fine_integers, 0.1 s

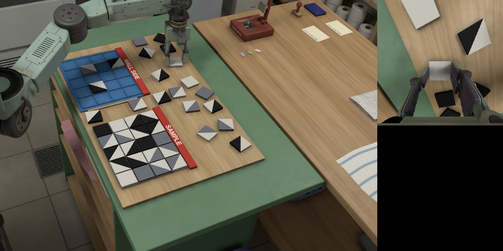R 847 222 36, 0 0 -100, -96 29 0, 47. Base. Camera 192 -1008 1081, 37 61 -70, 89 -45 8
84746,22163,3578,-18768,25180,-39,4722,0,0,0

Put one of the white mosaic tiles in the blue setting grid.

84746,22164,4278,-18768,25182,-51,4178,-15,-11,0
